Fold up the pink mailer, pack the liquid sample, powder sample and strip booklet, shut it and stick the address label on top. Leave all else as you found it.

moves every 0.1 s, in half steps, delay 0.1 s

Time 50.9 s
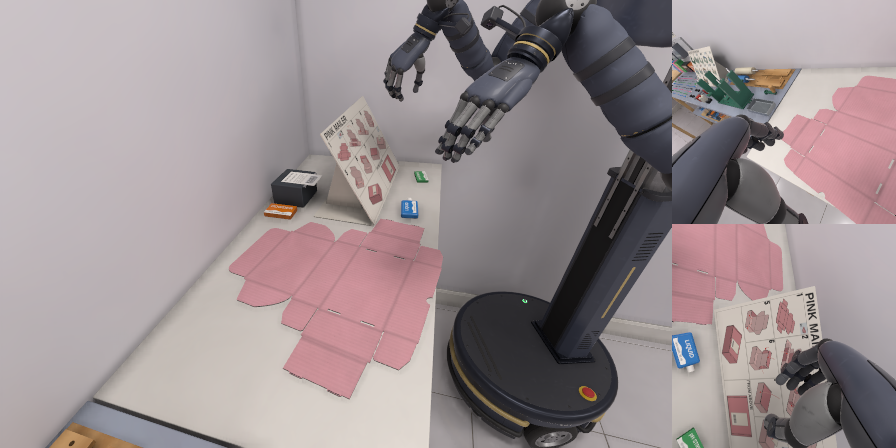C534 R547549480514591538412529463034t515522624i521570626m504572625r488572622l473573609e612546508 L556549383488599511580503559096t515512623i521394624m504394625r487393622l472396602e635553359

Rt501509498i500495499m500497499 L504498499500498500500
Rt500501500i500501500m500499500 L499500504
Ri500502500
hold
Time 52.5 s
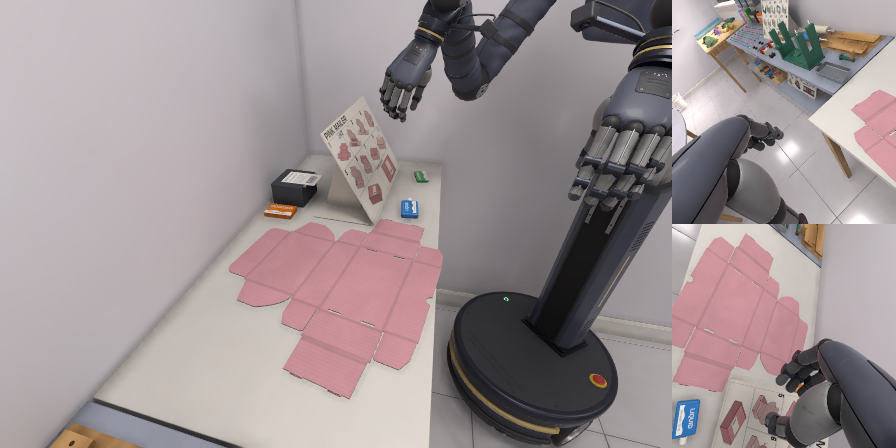C534 R539549428498591540434529431031t515524624i521570625m504570625r488571622l472572609e587546478 L586549342485599505550503587096t515512623i521394624m504394625r487393622l472396602e668553351

B500500579
B500500577
B500500574
B500500569
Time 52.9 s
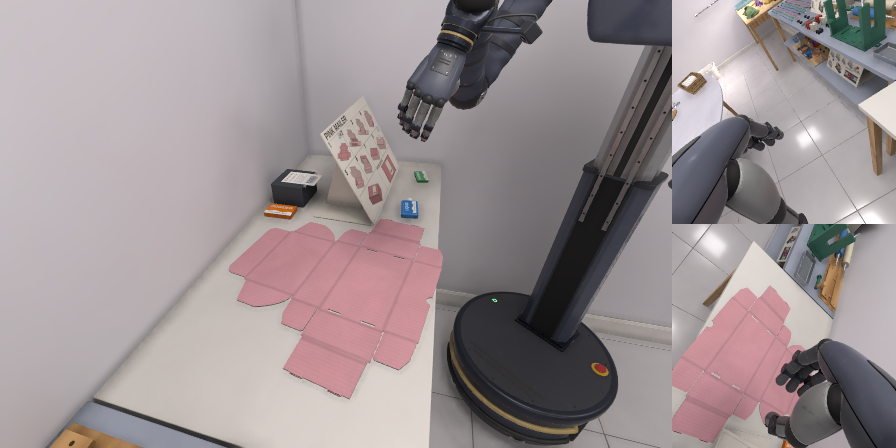C534 R544549397489591539452529417031t515524624i521570625m504570625r488571622l472572609e579546458 L609549325484599501528503596096t515512623i521394624m504394625r487393622l472396602e687553353

B500500562
R500500502 B500500554
B500500546
B500500537
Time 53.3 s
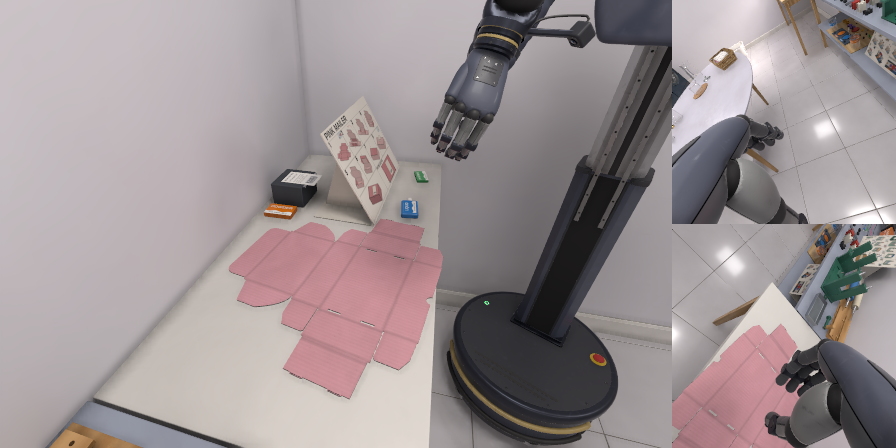C534 R552549377482591536467529410031t515524624i521570625m504570625r488571622l472572609e576546443 L629549317484599499512503599096t515512623i521394624m504394625r487393622l472396602e700553358

R498500502 B500500526
L498500502 B500500515
R497500504 L496500501 B501500505
B506500501
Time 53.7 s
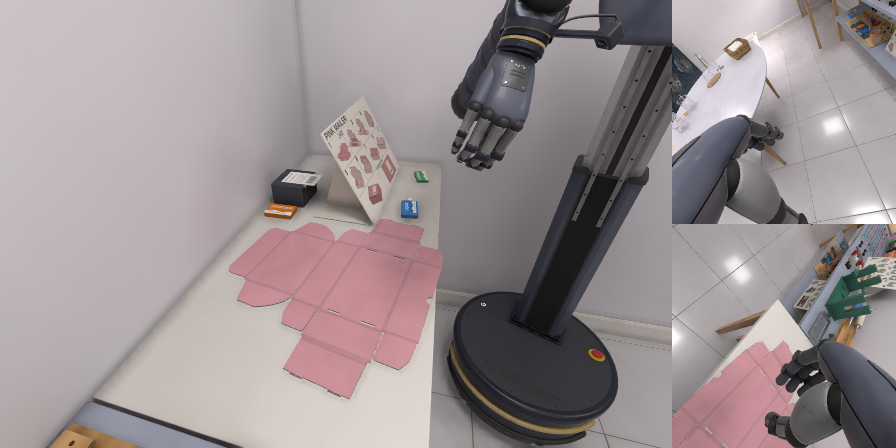C534 R555549371480591535471529409031t515524624i521570625m504570625r488571622l472572609e575546438 L635549315484599498506503600096t515512623i521394624m504394625r487393622l472396602e704553359

B515500500
B526500500
B535500500
B543500501
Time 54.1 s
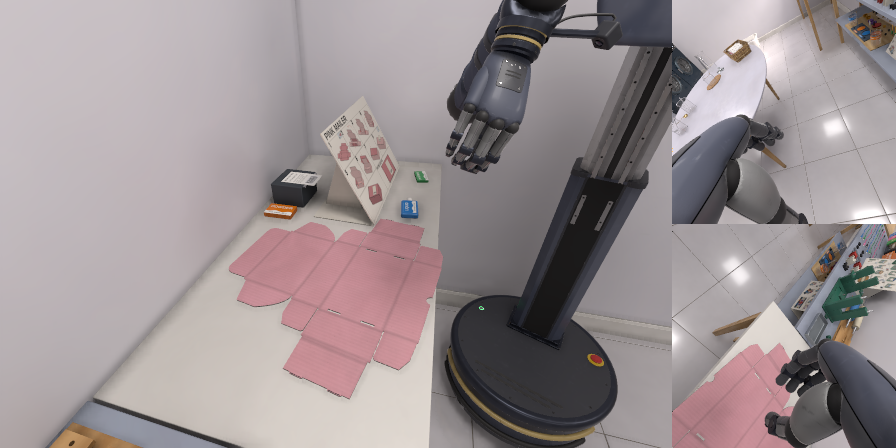C534 R549549364480592535472529408031t515524624i521570625m504570625r488571622l472572609e569546430 L628549308484599497506504600096t515512623i521394624m504394625r487393622l472396602e697553351

L497502495 B551500502
B557500502
B562500502
B566500502
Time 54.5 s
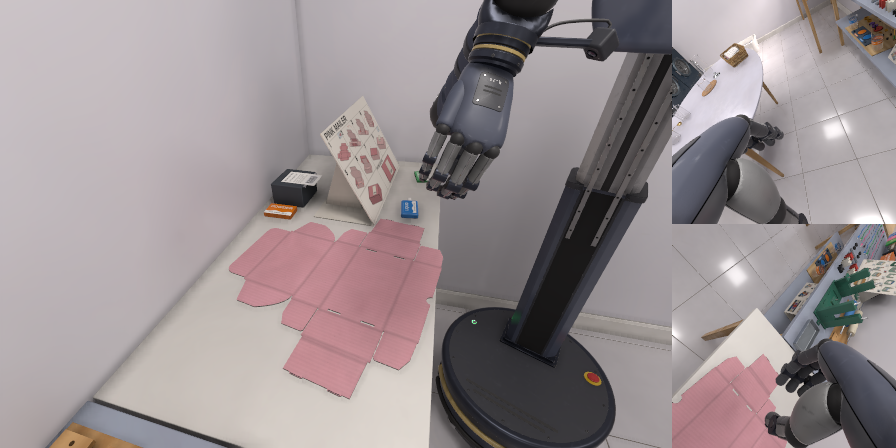C534 R534549344480592535472529408031t515524624i521570625m504570625r488571622l472572609e554546411 L614549288484599497506504600096t515512623i521394624m504394625r487393622l472396602e683553333

B568500502
B569500502
B568500502
B566500502
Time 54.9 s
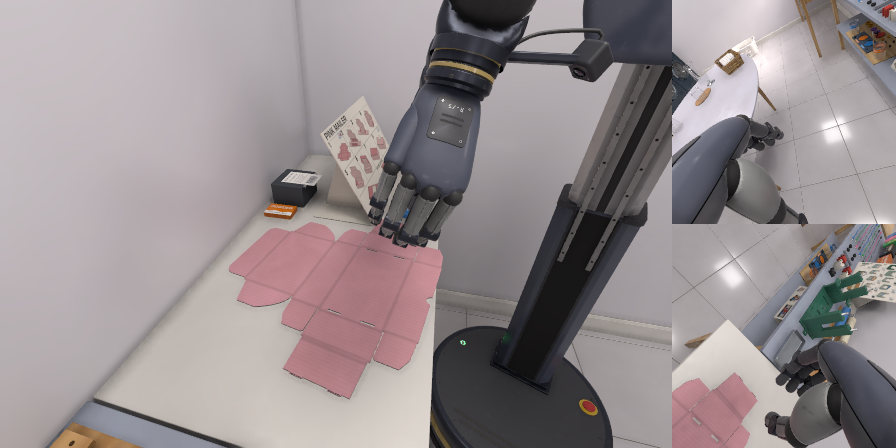C534 R515549320480591535473529408031t515524624i521570625m504570625r488571622l472572609e535546387 L596549264484599498505503600096t515512623i521394624m504394625r487393622l472396602e664553310

B563500502
B558500502
B552500502
B545500502
